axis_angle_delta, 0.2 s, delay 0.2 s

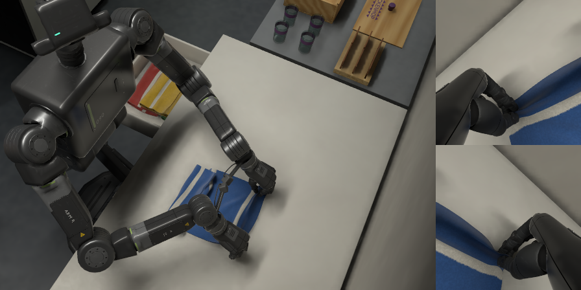R 527 -70 824, 4 0 -100, 100 4 4, 0, tips 17 36 125, 22 51 126, 8 51 127, -13 47 122, -27 49 110. L 516 129 823, 3 0 -100, -100 -5 -3, 0, tips 15 -35 125, 21 -50 125, 7 -49 125, -13 -47 122, -27 -49 109. Base. Camera 647 -560 2287, -20 46 -87, 89 46 4

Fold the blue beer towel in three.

right position: 0.2 -0.2 5.4; rotation: 0.02 -0.93 -0.36 4.7; thumb: 0.3 3.7 -1.9; index: -0.3 -2.0 -0.9; middle: -0.3 -1.2 -0.7; ring: 0.0 0.1 0.0; little: 0.0 0.1 0.0
left position: 1.3 -0.6 5.3; rotation: 0.06 -0.90 -0.42 5.0; thumb: 0.5 -3.7 -1.8; index: -0.3 2.0 -1.0; middle: -0.1 0.9 -0.5; ring: 0.0 0.1 0.0; little: 0.0 0.0 0.0
base: 0.0 0.0 0.0
